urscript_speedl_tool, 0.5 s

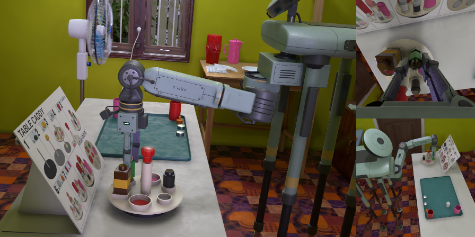R -105 479 1052, 0 100 0, 14 0 99, 29. Base. Camera 1401, 2 31 95, 100 -7 0

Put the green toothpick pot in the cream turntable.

speedl(in_tool([0.002, -0.002, 0.038, 0.00, 0.00, 0.00]), a=5)
rq_move(255)
set_base([0.000, 0.000, 0.000])
